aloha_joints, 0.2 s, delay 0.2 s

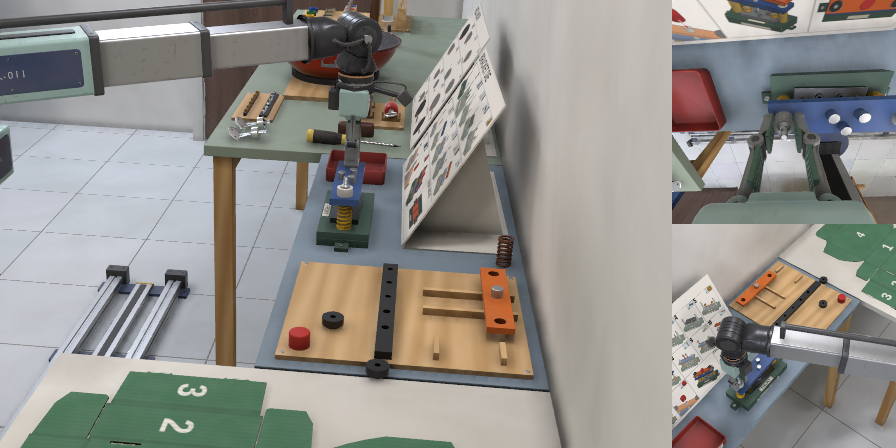R joints -27 92 157 157 0 -92 28, 741 349 905, 0 0 -100, -2 -100 0, 24. Torso joints 609. Camera 813 -1337 1487, -5 92 -39, 100 7 4
[-0.466, 1.613, 0.157, 0.157, 0.003, -1.612, 0.483, 0.25, 0.609]

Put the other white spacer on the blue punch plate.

[-0.466, 1.612, 0.157, 0.157, 0.003, -1.610, 0.483, 0.36, 0.609]
